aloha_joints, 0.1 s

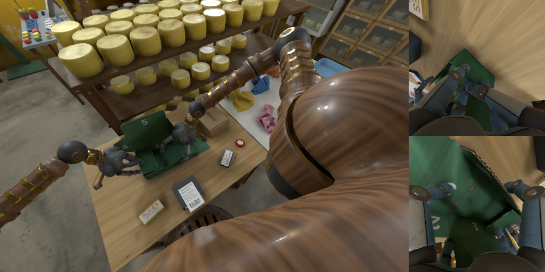R joints 51 93 -130 120 83 -26 -23, 524 -123 62, 3 50 -87, 5 86 50, 151, tips 0 -85 178, 89 0 179, 0 85 179, -90 0 178. L joints 61 66 -105 121 73 -71 -31, 528 113 88, -2 -38 -92, 4 92 -38, 0, tips 0 -26 162, 32 -5 190, -1 -38 191, -32 -3 190. Torso joints 374. Base. Camera 93 -37 815, 46 -29 -84, -53 -85 0
[1.058, 1.148, -1.834, 2.106, 1.277, -1.237, -0.546, 0.00, 0.000, -0.026, 0.162, 0.032, -0.005, 0.190, -0.001, -0.038, 0.191, -0.032, -0.003, 0.190, 0.897, 1.617, -2.260, 2.097, 1.456, -0.457, -0.400, 0.77, 0.000, -0.085, 0.178, 0.089, 0.000, 0.179, 0.000, 0.085, 0.179, -0.090, 0.000, 0.178, 0.374, 0.000, 0.000, 0.000]

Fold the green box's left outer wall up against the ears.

[0.912, 1.171, -1.805, 2.114, 1.172, -1.428, -0.374, 0.00, 0.000, -0.027, 0.161, 0.032, -0.005, 0.190, -0.001, -0.029, 0.189, -0.032, -0.003, 0.190, 0.918, 1.586, -2.270, 2.082, 1.510, -0.418, -0.487, 0.78, 0.000, -0.087, 0.179, 0.086, 0.000, 0.179, 0.000, 0.085, 0.179, -0.085, 0.000, 0.179, 0.372, 0.000, 0.000, 0.000]
